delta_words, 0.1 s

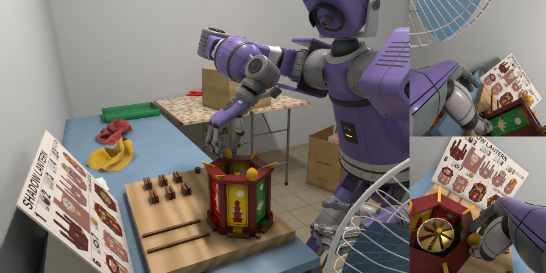R 43 293 732, 0 100 0, -98 0 -22, 23, tips 12 27 124, 26 63 125, 6 66 125, -10 43 56. L 229 373 537, -83 7 55, 55 -11 83, 70, tips 15 -4 124, 21 -89 126, 4 -89 125, -12 -90 122. Base. Camera 486, -2 32 95, 100 5 0

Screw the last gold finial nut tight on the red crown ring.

R up 3 open 6t501496500i500506500m500504500r500499502 L close 1t500500500i500501500m500500500r500500500
